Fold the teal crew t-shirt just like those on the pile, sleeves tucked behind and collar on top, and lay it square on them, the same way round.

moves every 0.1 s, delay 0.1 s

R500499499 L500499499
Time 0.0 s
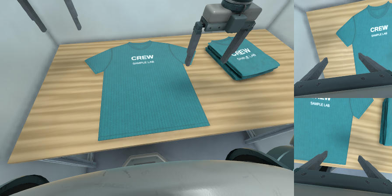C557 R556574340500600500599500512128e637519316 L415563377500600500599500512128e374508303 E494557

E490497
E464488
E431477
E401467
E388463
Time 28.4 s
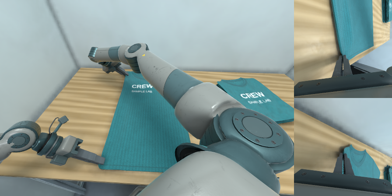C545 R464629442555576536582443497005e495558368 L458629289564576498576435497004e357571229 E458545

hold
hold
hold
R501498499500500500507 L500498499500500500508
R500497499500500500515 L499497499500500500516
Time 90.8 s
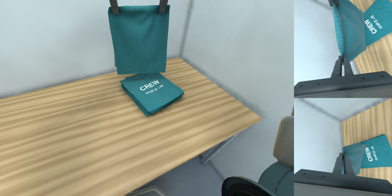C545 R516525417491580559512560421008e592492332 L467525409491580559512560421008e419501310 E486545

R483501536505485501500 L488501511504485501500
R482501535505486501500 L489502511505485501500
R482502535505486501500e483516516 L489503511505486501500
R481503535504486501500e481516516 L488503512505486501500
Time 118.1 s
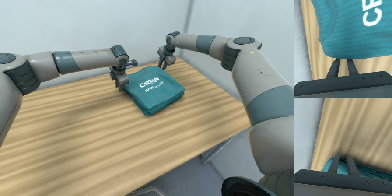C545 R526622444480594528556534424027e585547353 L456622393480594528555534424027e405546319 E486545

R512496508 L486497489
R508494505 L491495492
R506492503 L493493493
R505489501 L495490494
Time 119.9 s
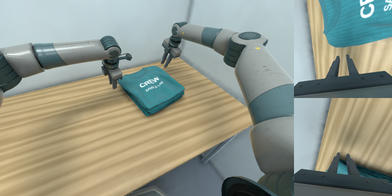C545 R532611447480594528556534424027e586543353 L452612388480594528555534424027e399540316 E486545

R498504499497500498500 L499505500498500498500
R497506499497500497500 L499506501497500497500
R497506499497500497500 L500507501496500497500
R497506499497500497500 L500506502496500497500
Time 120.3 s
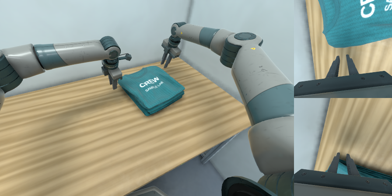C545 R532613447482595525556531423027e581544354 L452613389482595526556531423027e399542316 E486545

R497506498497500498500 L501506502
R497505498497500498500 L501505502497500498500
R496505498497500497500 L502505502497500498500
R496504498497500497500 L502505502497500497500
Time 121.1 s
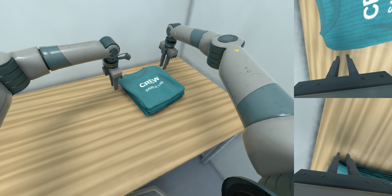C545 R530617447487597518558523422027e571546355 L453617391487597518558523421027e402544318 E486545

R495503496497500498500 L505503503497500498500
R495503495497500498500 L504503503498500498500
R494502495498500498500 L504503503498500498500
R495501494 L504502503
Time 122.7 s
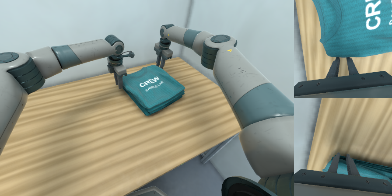C545 R523618443490598514558517421027e566546356 L459618396490598514558517421027e410546321 E486545

R493496493e495497500 L505498502
R493497494 L504498502
R494497494 L504497502
R493498494 L504497502
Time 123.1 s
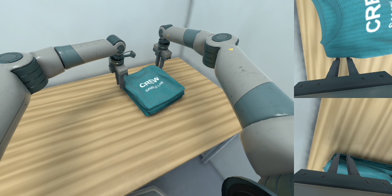C545 R521618442490598514558518421027e567544356 L460619397490598514558517421027e412547321 E486545

R500499498500500500500 L499499498
R501501499
hold
hold
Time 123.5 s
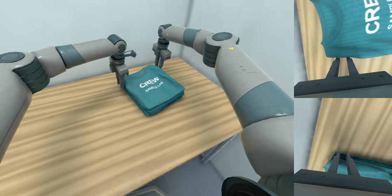C545 R521618441490598514558517421027e567544356 L460619397490598514558517421027e412547321 E486545

R500499498
L500499499
R500500498
hold
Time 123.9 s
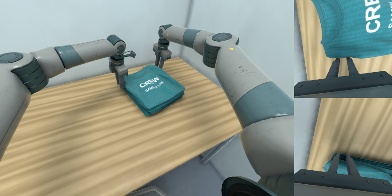C545 R521618441490598514558517421027e567544356 L460619397490598514558517421027e412547321 E486545

R500501498 L499499498
R501502499500501500500 L498500497
R502502500 L496501497
R504502501 L495501496
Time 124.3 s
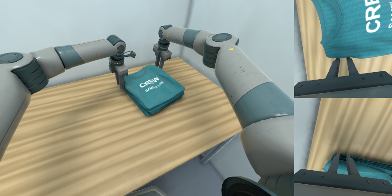C545 R522619442490598514558517420027e567545356 L460619396490598514558517421027e412547321 E486545

R505501502 L494502495
R507501503 L493501494
R508500504 L492501493
R509499505 L490500492
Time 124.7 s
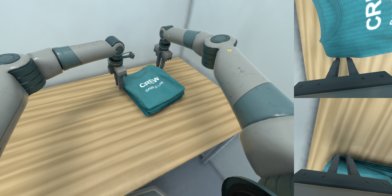C545 R524620443490598514558517420027e566546356 L458620395490598514558517421027e409547320 E486545

R510499505 L489500491
R512498506 L489499490
R513497506 L488498490
R512495505 L489496490
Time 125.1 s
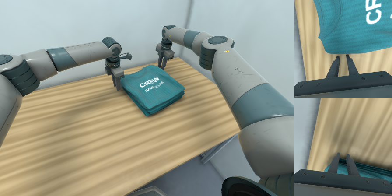C545 R527620446490598514558517420027e564547356 L454620392490598514558517421027e405547319 E486545

R511493503500500500505 L491493490500500500504
R510487500 L494487490
R510481498500500500506 L496480490500500500507
R510473495 L499474489
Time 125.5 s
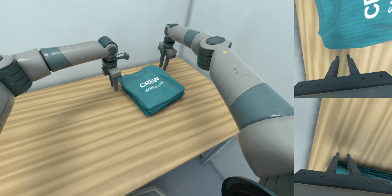C545 R531617447489598514558517420037e563546356 L452617390490598514558518421036e401545317 E486545

R510469493500500500504 L500469488500500500505e498482498
R510467491 L502468488
R509467489501500500504 L504467488500500500504
R509468487 L507469487
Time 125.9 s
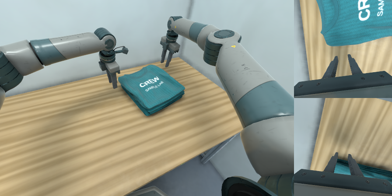C545 R534607446489598514558517420045e569540355 L453607386490598515558518421045e399539316 E486545

R508469484500500499504 L510470487499500500504
R507470481 L513470486
R507470478499500499504 L516470485499500500504
R507469474 L519469483499500499500
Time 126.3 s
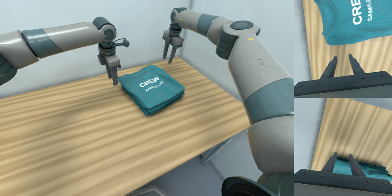C545 R536598441490599514558517420053e578533353 L457597382490599514558517420053e400534315 E486545

R508469470498500500504 L522469482499500499504
R508468467 L525468481499500499500
R507468464498499499504 L528469479498500499504e517481503
R508468461 L531468479
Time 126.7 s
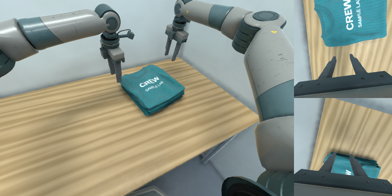C545 R539588432491599513558516420061e589527349 L464588377491599513558516420061e404528316 E486545

R507467458498500499504 L534468478498500499504
R508467456498500499500e526479485 L536468477498500498500
R507467455497500499503e524478483 L538468477
R506470456e522481484 L536470478498500498500
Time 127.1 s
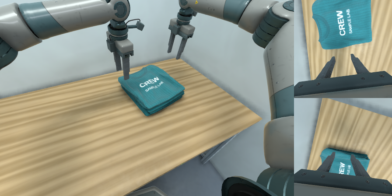C545 R542578419492599512558514420068e599520343 L475578370492599511559513420065e410522317 E486545

R505472458498500499500 L534472479498500499504
R504477463498500499500 L529477482498500499500
R503480469498500499500 L525481485
R502485477498500499500 L519485489
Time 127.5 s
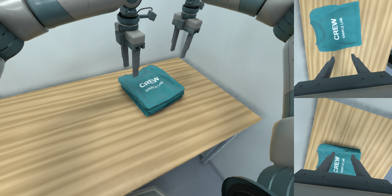C545 R543571407493599510558512420068e606515339 L486570365493599509559511420069e417517317 E486545

R500489483498500499503 L513490492
R500493490 L507494495
hold
hold
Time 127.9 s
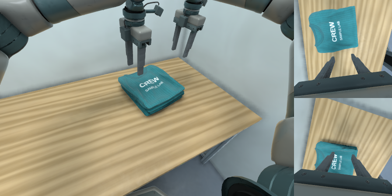C545 R544568403494599508558510419071e607514337 L489568363493599509559511420069e420515317 E486545

hold
R499499498
hold
hold
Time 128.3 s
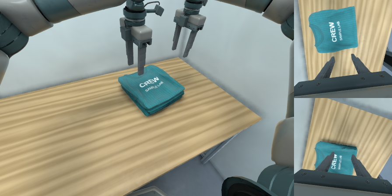C545 R544568403494599508558510419071e607514337 L489568363493599509559511420069e420515317 E486545

hold
hold
hold
hold
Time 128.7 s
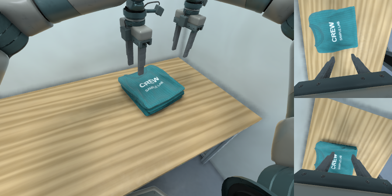C545 R544568403494599508558510419071e607514337 L489568363493599509559511420069e420515317 E486545

done
